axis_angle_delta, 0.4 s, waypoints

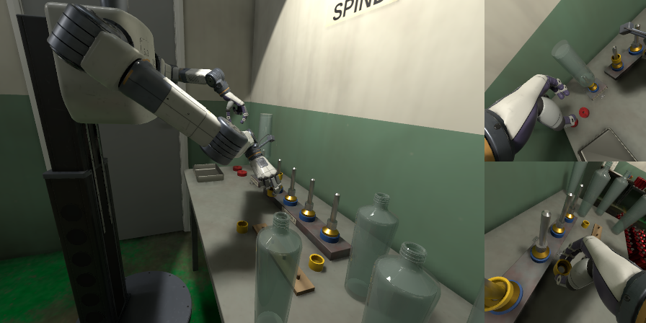R 553 13 808, 29 7 -96, 29 -96 2, 31, tips 15 21 124, 23 67 126, 6 68 125, -10 41 61, -21 40 55. L 440 340 1033, 0 0 -100, -100 0 0, 44, tips 16 -17 124, 24 -76 125, 6 -77 125, -10 -40 66, -21 -39 59. Base. Camera 304 -748 1166, 15 94 -30, 99 -15 4

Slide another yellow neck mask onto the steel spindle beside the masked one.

right position: -1.1 0.0 4.7; rotation: 0.02 -0.01 1.00 10.5; gripper: 1.6; thumb: 0.1 1.3 -0.2; index: 0.0 -0.6 -0.1; middle: 0.0 -0.7 -0.2; ring: 0.0 0.1 -0.4; little: 0.0 0.0 -0.3
left position: 0.0 0.0 0.0; rotation: -0.02 -0.43 -0.90 0.1; thumb: 0.0 0.0 0.0; index: 0.0 0.0 0.0; middle: 0.0 0.0 0.0; ring: 0.0 0.0 0.0; little: 0.0 0.0 0.0
base: 0.0 0.0 0.0
